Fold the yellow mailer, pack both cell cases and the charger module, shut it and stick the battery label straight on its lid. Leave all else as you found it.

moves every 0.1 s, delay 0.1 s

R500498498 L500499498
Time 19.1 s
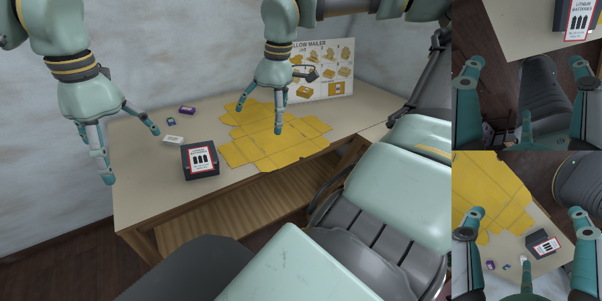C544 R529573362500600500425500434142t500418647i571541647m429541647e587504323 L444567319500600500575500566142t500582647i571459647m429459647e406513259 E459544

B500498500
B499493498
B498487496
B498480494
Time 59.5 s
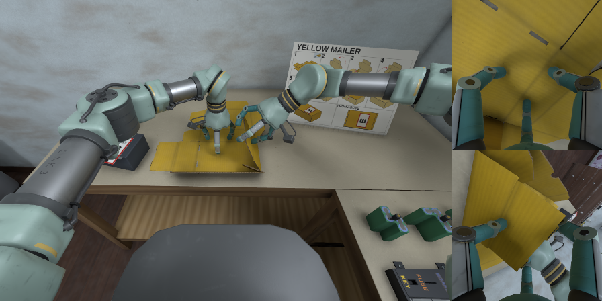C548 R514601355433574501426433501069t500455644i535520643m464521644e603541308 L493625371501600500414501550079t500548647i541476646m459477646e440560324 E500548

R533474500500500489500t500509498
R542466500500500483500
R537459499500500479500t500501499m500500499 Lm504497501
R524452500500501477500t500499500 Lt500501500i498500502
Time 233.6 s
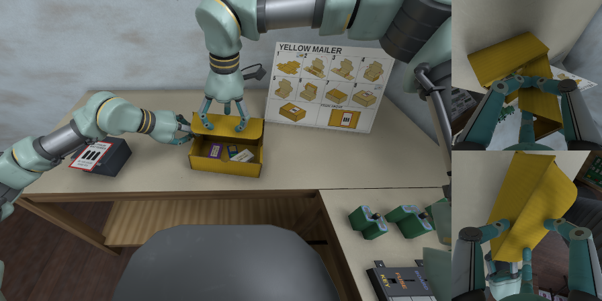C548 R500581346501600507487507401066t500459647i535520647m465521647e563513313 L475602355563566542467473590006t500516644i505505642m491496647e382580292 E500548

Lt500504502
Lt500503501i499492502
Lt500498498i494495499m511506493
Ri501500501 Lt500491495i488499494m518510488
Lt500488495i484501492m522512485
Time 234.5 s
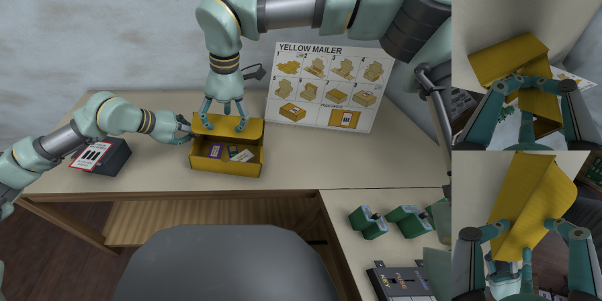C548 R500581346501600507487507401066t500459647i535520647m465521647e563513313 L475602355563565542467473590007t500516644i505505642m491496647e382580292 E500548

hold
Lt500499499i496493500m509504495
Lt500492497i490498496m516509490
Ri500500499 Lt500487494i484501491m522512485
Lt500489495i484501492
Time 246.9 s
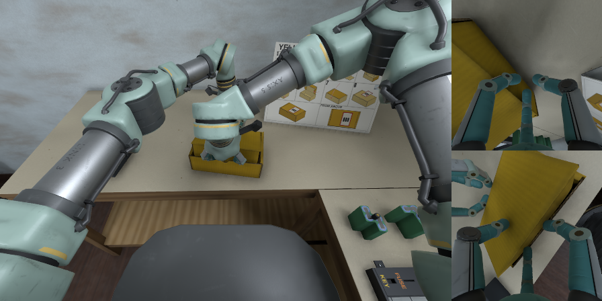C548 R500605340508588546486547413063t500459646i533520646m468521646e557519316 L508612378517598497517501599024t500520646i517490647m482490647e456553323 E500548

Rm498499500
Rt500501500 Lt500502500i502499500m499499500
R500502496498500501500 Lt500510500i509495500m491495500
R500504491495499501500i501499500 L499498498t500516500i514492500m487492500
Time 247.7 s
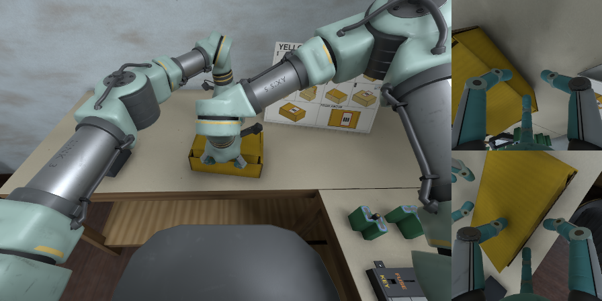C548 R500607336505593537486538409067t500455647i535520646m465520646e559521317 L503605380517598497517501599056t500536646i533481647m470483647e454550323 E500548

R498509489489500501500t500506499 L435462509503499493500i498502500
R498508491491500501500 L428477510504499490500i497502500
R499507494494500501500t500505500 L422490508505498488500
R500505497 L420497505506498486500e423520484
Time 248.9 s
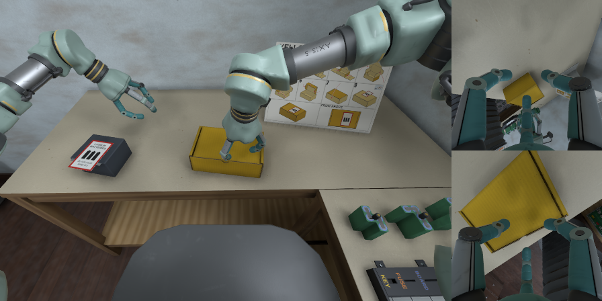C548 R511597340496597525539524411066t500459647i536521646m465520647e575516312 L432594377555582517504478597056t500536646i531482647m469482647e386557301 E500548

R539483524502444493500 L445502464504496488500
R538484523502446493500 L449503461504496488500
R538484523501447493500 L453503460504495488500
R538484523501447494500 L456504457504495488500
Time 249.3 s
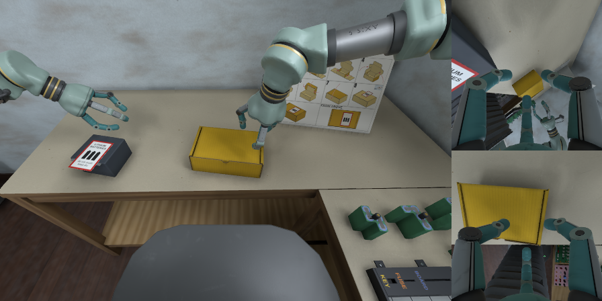C548 R523592348489597521586520453066t500459647i536521646m465520647e589514306 L413595366565572523495473596056t500536646i531482647m469482647e371562284 E500548

R537484523501447494500 L458504455504495489500
R536485522502448494500 L459505453503496489500
R527488516502461495500 L460505447503495488500
R516493509501477497500 L459507441503494487500
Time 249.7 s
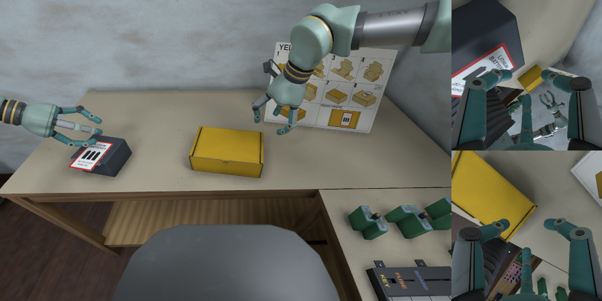C548 R535587356485598514599514510066t500459647i536521646m465520647e597515303 L399597351573562530486471595056t500536646i531482647m469482647e361564265 E500548

L459508435504494486500
L461508433504493486500
L472505449503495489500
L485501471
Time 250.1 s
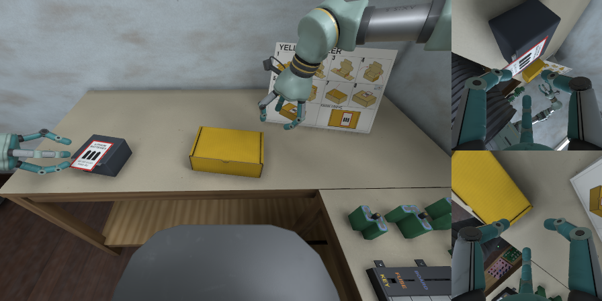C548 R538586357485598513597512523066t500459647i536521646m465520647e598516303 L385600331579549538475470592056t500536646i531482647m469482647e355557243 E500548

hold
hold
hold
hold
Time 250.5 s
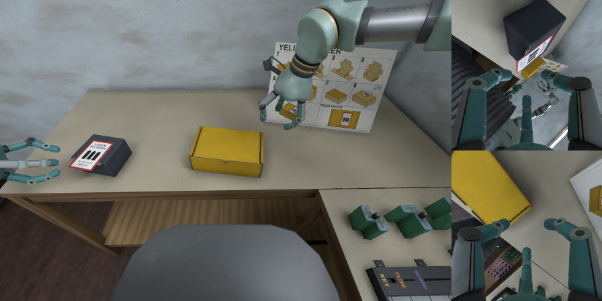C548 R538587357485598513597512523066t500459647i536521646m465520647e598516303 L383600327580545539472470591056t500536646i531482647m469482647e354553238 E500548

L501498498
hold
R502498499 L502498498
R503499499 L503498499
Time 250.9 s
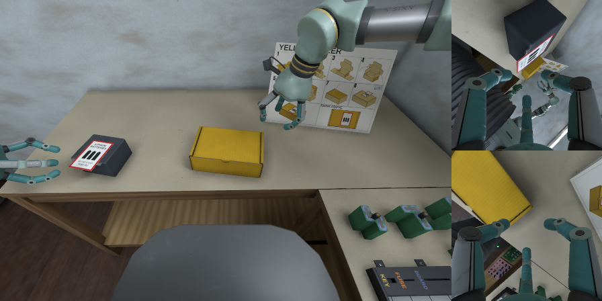C548 R538586357485598513597512523066t500459647i536521646m465520647e598516303 L383600326580545539472470591056t500536646i531482647m469482647e354553238 E500548

hold
hold
hold
L510506503t500498500i498501500m502501500
L519513508t500496500i496503500m504502500
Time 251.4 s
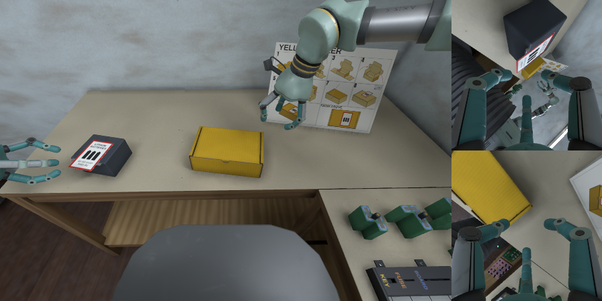C548 R538586357485598513597512523066t500459647i536521646m465520647e598516303 L383600326580545539472470591056t500536646i531482647m469482647e354552238 E500548

L527519512t500496500
L527518512t500496500i496503500m504502500
L524515510t500496500i496502500m504502500
L519511508t500496500i496502500m504502500
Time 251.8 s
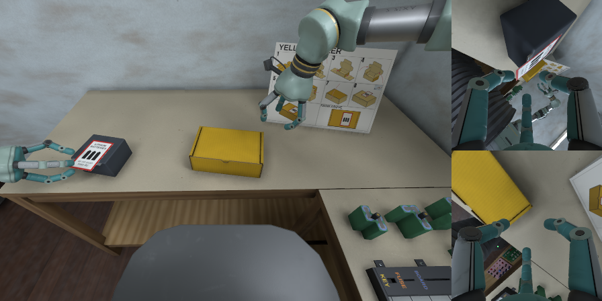C548 R538586357485598513597512523066t500459647i536521646m465520647e598516303 L390605330580545539472470591047t500532646i528484647m473484647e354556240 E500548

L512505504t500496500i496502500m504503500
Lt500496500i496502500m504503500
Lt500496500i496502500m504503500
Lt500496500i496502500m504502500
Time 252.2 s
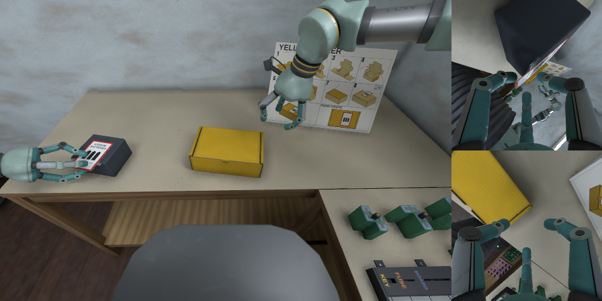C548 R538586357485598513597512523066t500459647i536521646m465520647e598516302 L395608332580545539472470591037t500527646i523487647m477487647e355558242 E500548

L501499499t500496500i496502500m504502500
Lt500496500i496503500m504502500
Lt500496500i496503500m504502500
L501498499t500496500i496503500m504502500
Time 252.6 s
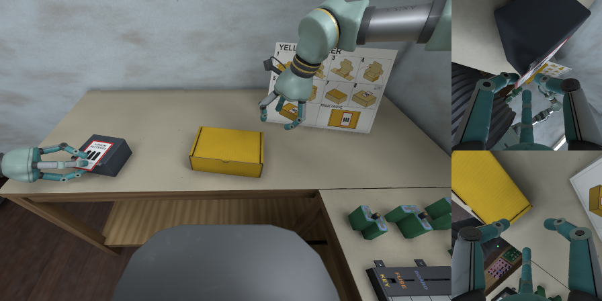C548 R538586357485598513597512523066t500459647i536521646m465520647e598516302 L395608332580545539472470591028t500522646i519489647m481489647e355558242 E500548

Lt500496500i496502500m505502500
Lt500496500i495502500m505503500
Lt500496500i495502500m505503500
Lt500496500i495503500m505503500
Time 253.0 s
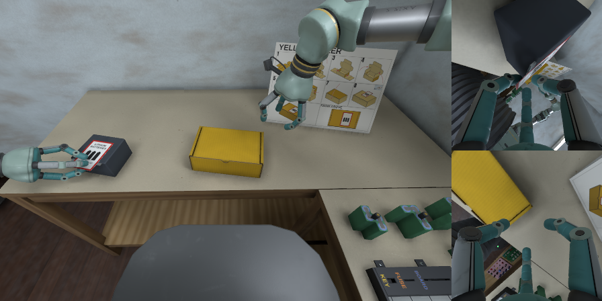C548 R538586357485598513597512523066t500459647i536521646m465520647e598516302 L395608332580545539472470591017t500517646i514492647m486492647e355558242 E500548

Lt500496501i495503500m505503500
Lt500496501i495503500m505503500
Lt500495500i495503500m505503500
Lt500494499i495503499m505503499
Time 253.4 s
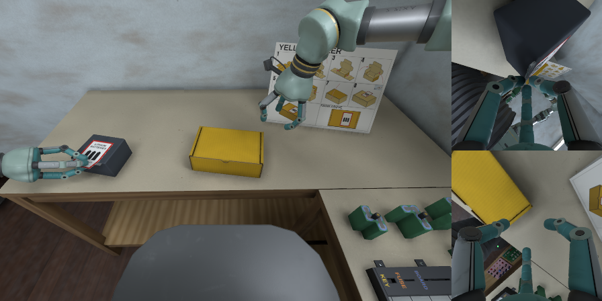C548 R538586357485598513597512523066t500459647i536521646m465520647e598516302 L395608332580545539472470591006t500513647i509494647m491495647e355558242 E500548

Lt500494500i498501499m505502499
Lt500498500i497502499m504501499
Lt500493496i487508492m513506492
Lt500486490i477513484m522512484
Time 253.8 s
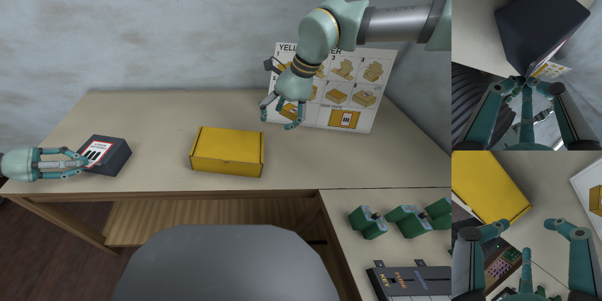C548 R538586357485598513597512523066t500459647i536521646m465520647e598516303 L395608332580545539472470591002t500508648i509495648m493497648e355558242 E500548

L502499501t500483488i474515480m525513480
Li475514481
Lt500483489i474515479m527513479
Lt500482489i473516478m527514478
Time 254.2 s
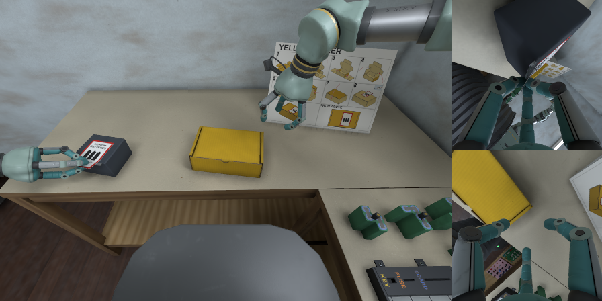C548 R538586357485598513597512523066t500459647i536521646m465520647e598516303 L395608332580545539472470591000t500506645i507495647m493498647e355558243 E500548

R501499499
hold
hold
Rt500508500i493496500m507496500 L501497498
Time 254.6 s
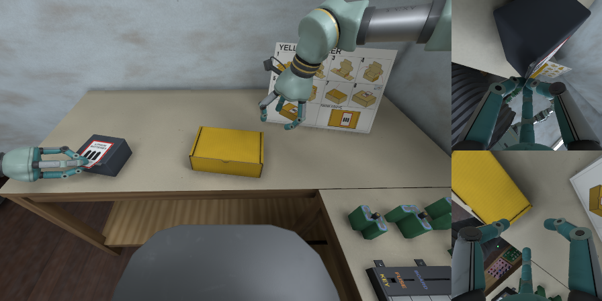C548 R538586357485598513597512523066t500459647i536521646m465520647e598516303 L395608332580545539472470591000t500506645i507495647m493498647e355558243 E500548

Rt500512500i490494500m510494500 L501493495
Rt500512500i490494500m510494500 L500488492
Rt500504499i495497499m505497499 L499482489t500485490i477515482m525512481
Rt500513496i484491494m517491494 L499476488t500486492i480513485m522511484
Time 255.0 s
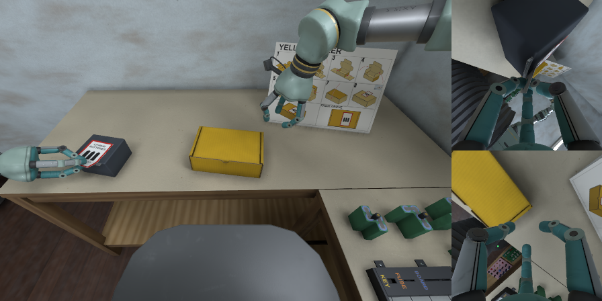C548 R538586357485598513597512523045t500471647i527515647m474515647e598516302 L395606331580545539472470591000t500506645i506496647m494498647e355557241 E500548

Rt500503499i497498499m503498499 L499469490t500488493i482512487m520510486
Rt500510497i489494496m511494496 L501458496
Rt500495502i506503503m494504503 L505449504
Rt500495502 L521450516i481512486
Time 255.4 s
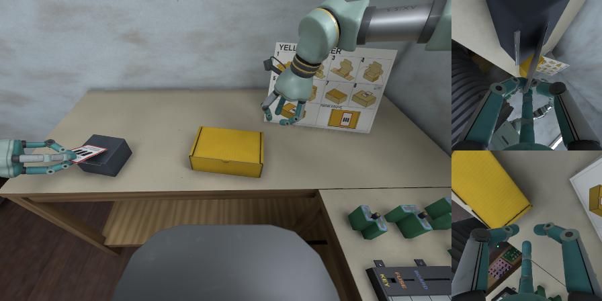C548 R538586357485598513597512523026t500478644i518510643m483510644e598516303 L394596329580545539472470591000t500506645i506496647m494498647e354552238 E500548

Rm493504503 L537458526
L553472534500499500500
L563483538
L569490538e510527549
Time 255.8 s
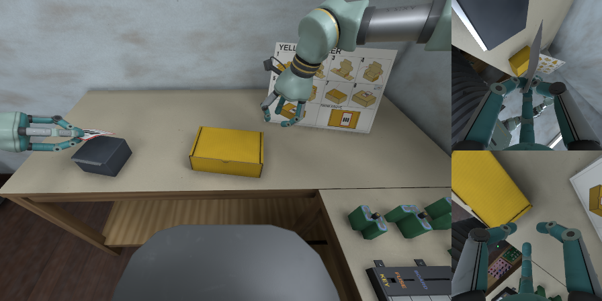C548 R538586357485598513597512523039t500472646i524514646m476514646e598516303 L406583338580546539472470591000t500506645i506496647m494498647e354555242 E500548

L573493535
L575494531t500487492i480513485m522511485
L577496526500499500500t500488493i481512486m520510486
L579497520500498500500t500487492i480512485m522511485
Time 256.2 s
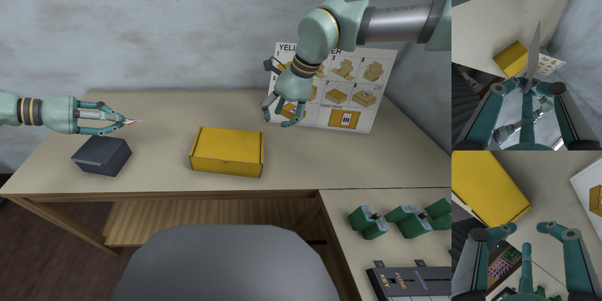C548 R538586357485598513597512523040t500472646i524514646m476514646e598516302 L430582349580546540472470591000t500506645i506496647m494498647e358563258 E500548

L580498516
L581499510t500488493i481512487m520510486
L581500505t500486491i479513484m523511483
L581502499501498499500t500488492i481512486m520510485
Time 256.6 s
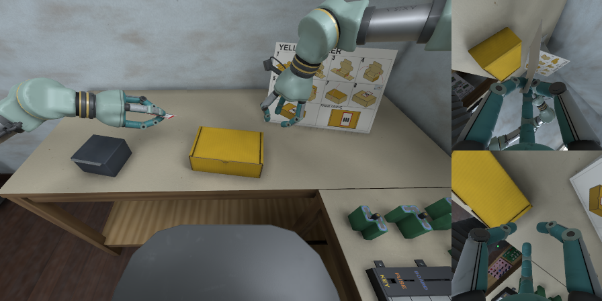C548 R538586357485598513597512523040t500472646i524514646m476514646e598516302 L456582355579546541470470591000t500506645i506496647m494498647e366568275 E500548

L581503494t500488493m520510486
L580505488500498500500
L579505484
L577507478
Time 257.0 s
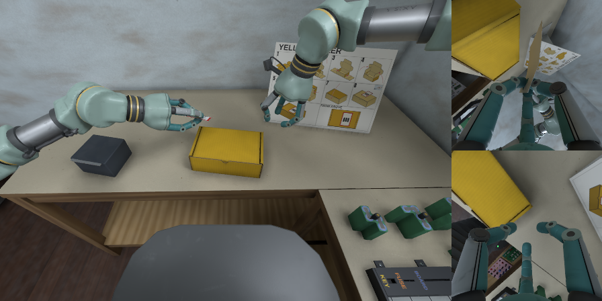C548 R538586357485598513597512523040t500472646i524514646m476514646e598516302 L483583353579546542469470590000t500507645i506496647m494499647e377572290 E500548

L572507476500498500500e549519538
L551505481e538512527
hold
L509500496
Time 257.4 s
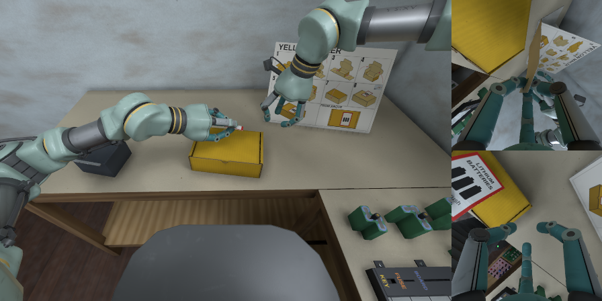C548 R538586357485598513597512523040t500472646i524514646m476514646e598515302 L504586346578546543468470590000t500507645i506496647m494499647e392577303 E500548

hold
L500499499
hold
hold
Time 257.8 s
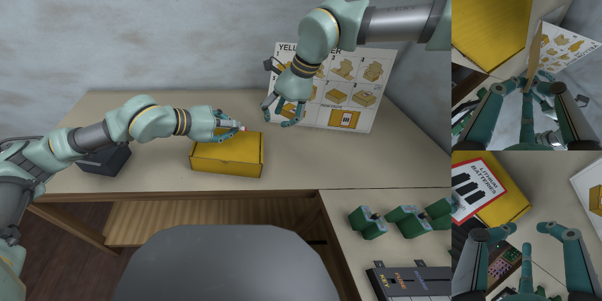C548 R538586357485598513597512523040t500472646i524514646m476514646e598515302 L506586346578546543468470590000t500507645i506496647m494499647e395577304 E500548

hold
R499499499 L498498499
hold
hold
hold
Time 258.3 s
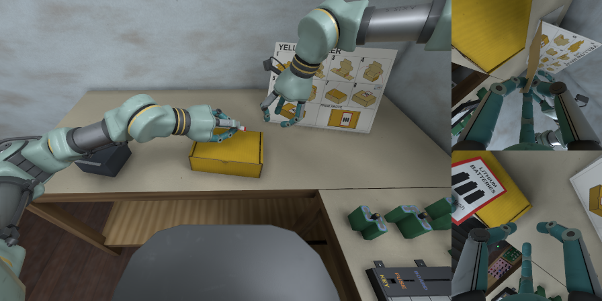C548 R538587357485598513597512523040t500472646i524514646m476514646e598516302 L505586346578546543468470590000t500507645i506496647m494499647e394577304 E500548

hold
L503507505493498495500
L505515511487496491500
R500499499 L505519511488496491500
L502518506493497495500
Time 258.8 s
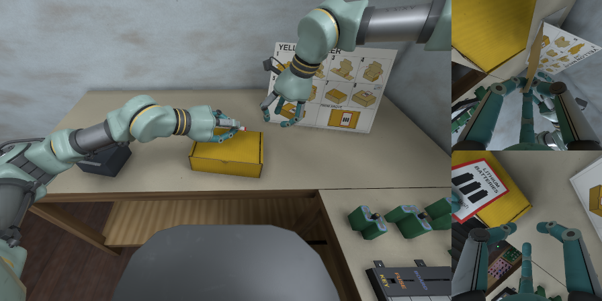C548 R538586357485598513597512523040t500472646i524514646m476514646e598516302 L506587347578545542466474590000t500507645i506496647m494499647e395580304 E500548

L500517497
L499517490
L499517487
L498515488
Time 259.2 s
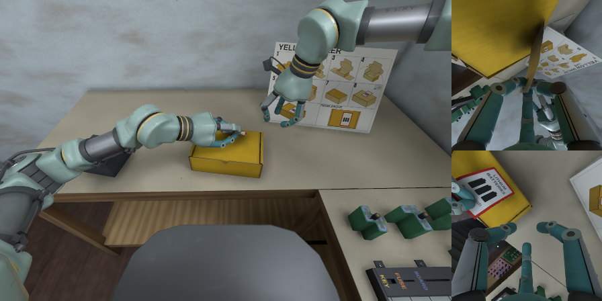C548 R538587357485598513597512523040t500472646i524514646m476514646e598516302 L507594349580544541462485591000t500507645i506496647m494499647e395586301 E500548

L499514491
L499513493
L500512494e498506496
L499510495
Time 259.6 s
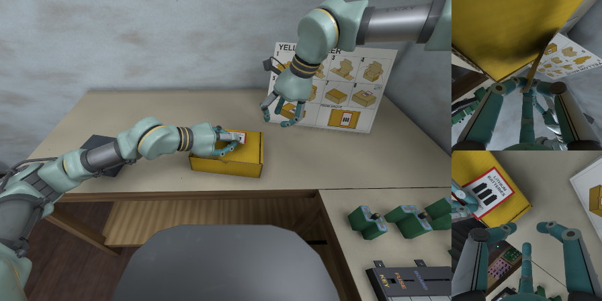C548 R538587357485598513597512523040t500472646i524514646m476514646e598516302 L506600345580544541462485591000t500507645i506496647m494499647e395590299 E500548

hold
hold
L500500499
hold
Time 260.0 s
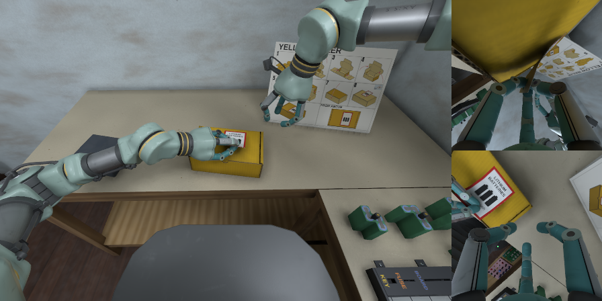C548 R538586357485598513597512523040t500472646i524514646m476514646e598515302 L506602344580544541462484591000t500507645i506496647m494499647e394591298 E500548

hold
hold
R479507508501496495500
R459515517502492489500
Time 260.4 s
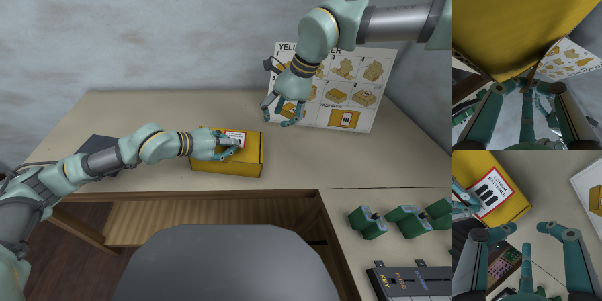C548 R538586357485598513597512523040t500472646i524514646m476514646e598515302 L506603344580544541462485591000t500507645i506496647m494499647e394591298 E500548

R442522523502489485500
R439525523502489485500
R445527516502492489500
R456529509
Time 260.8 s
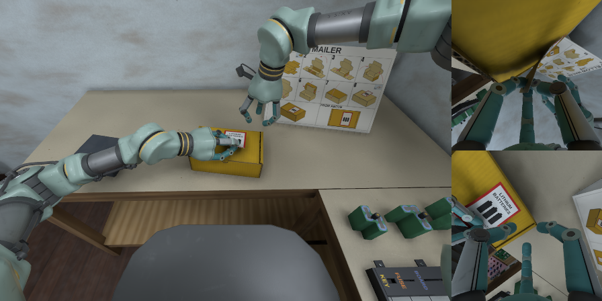C548 R523593364497599513595499532040t500472646i524514646m476514646e577516312 L506603344580544541462485591000t500507645i506496647m494499647e394591298 E500548

R470528503501498498500
R482527500
R491524499
R497521499
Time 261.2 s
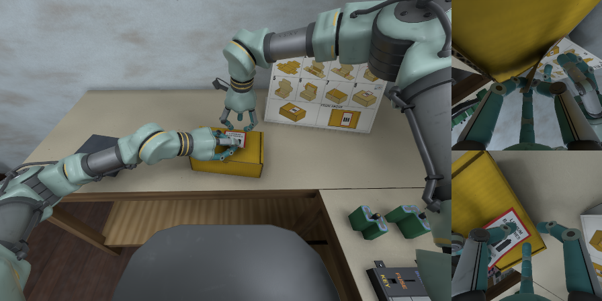C548 R511602367502599514593493536040t500472646i524514646m476514646e563522317 L506602344580544541462485591000t500507645i506496647m494499647e394591298 E500548

R499513499
Li481511486
Lt500486492i479512485m521510485
Lt500484490i477513482m524511482
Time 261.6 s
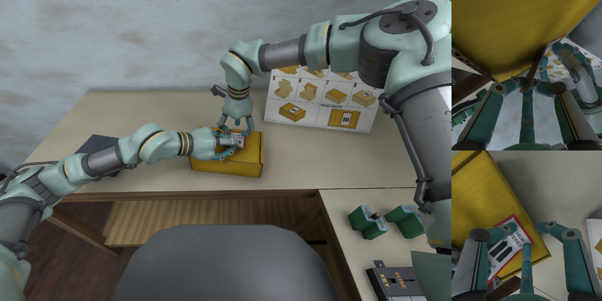C548 R509607367502599514593493536039t500473646i524514646m476514646e562525318 L506603345580544541462484591000t500507645i506497647m494499647e394591298 E500548

Rt500499501 Lt500482489i475514480m526513480
Lt500481488i474515478m527513478
Rm499499501 Lt500490495i486508491m515507491
Lt500501500i500500501m500500501
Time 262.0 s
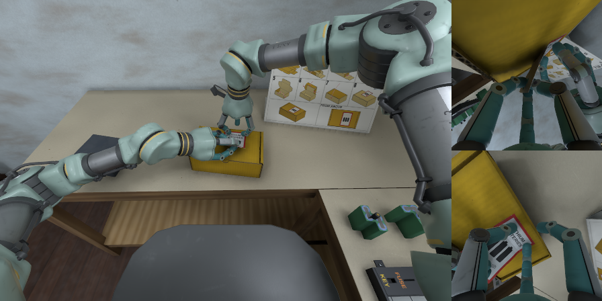C548 R509607367502599514593493536039t500473646i524514646m476514646e562525319 L506603345580544541462484591000t500507645i506497647m494499647e394591298 E500548

Rt500498501 Lt500502500i501499500m499499500
Rm499499502 Lt500503500i502499500m498499500
Lt500503500i503498499m497498499
Rt500497501 Lt500508500i508495499m492495499
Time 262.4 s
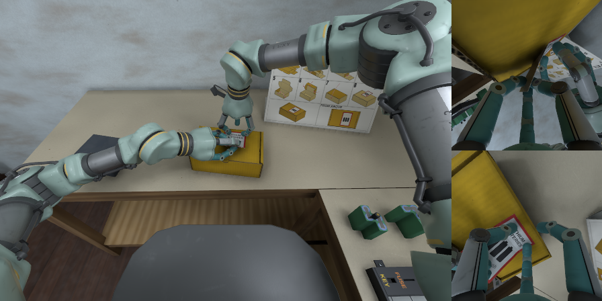C548 R509607367502599514593493536039t500473646i524514646m476515646e562525319 L506602345580544541462484591001t500509646i508496648m492498648e394591298 E500548

Lt500509501i511493499m491493500
Li510493499m492494500
Rt500498501m498499501 Li507495498m496496500
Lt500502500
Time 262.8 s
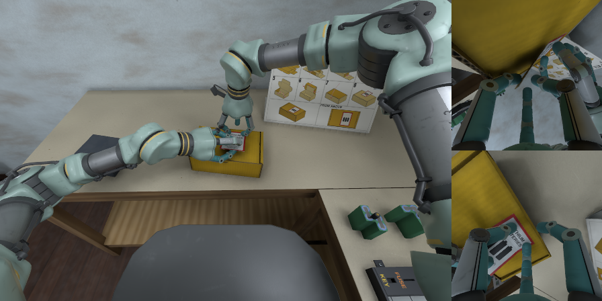C548 R509607367502599514593493536039t500472646i524514646m476514646e562525319 L506603345580544541462484591022t500518646i518490647m484492647e394591298 E500548

hold
Rm498500502 Li501498500
Rt500498501
Li500498501
Li499499501
Rm497501501
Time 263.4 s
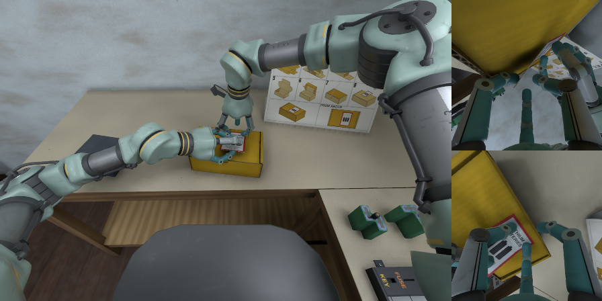C548 R509607367502599514593493536039t500472647i524514646m476513647e562525319 L506602345580544541462484591026t500520647i520489646m483490647e394591298 E500548

L500499496i499500500
R501506498 L500498493i499500500
L499497489i498500500
Rt500497501 L498497485
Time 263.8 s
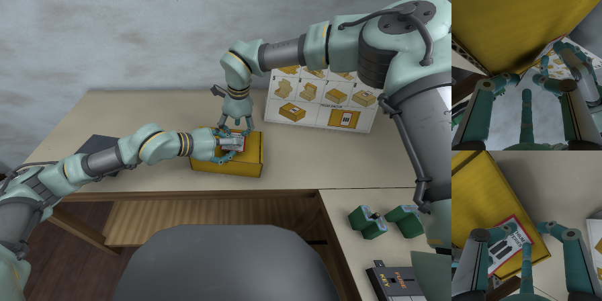C548 R509607367502599514593493536039t500473647i524514646m476514646e562525319 L506602344580544541462485591025t500520647i519489646m483490647e394591298 E500548

L495496479499501502500i499501500
Rm496500502 L489496472496502507500
L485497467491505515500
L483501465486509525500e496449521
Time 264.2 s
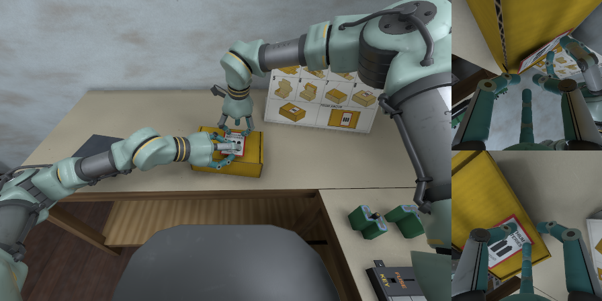C548 R509607367501599514593493536039t500473647i524514646m476514646e562525319 L504602338579547540463485592024t500520647i518489646m483490647e392590297 E500548

L485511467484511529500e505447526
L488525473485510527500
L493535483489507519500
Rt500497501 L497539495
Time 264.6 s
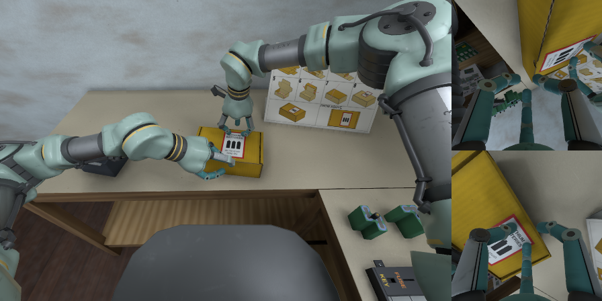C548 R510607367502599514593493536039t500472647i524514646m476514646e562525319 L499604328567569525474490596024t500520647i518490646m483490647e392576303 E500548

Rt500497501m495501502 L499532502
L500520504
L501508502500500501500
L501501500
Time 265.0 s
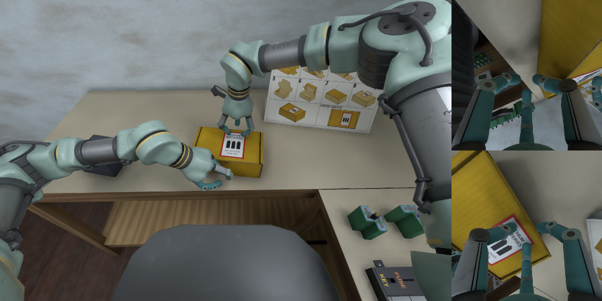C548 R510607367502599514593493536039t500472647i524514646m476514646e562526319 L497617326559579517480494598024t500520647i518490646m483490647e394579304 E500548

L501500500
hold
hold
R500505494m494502502
R500505489
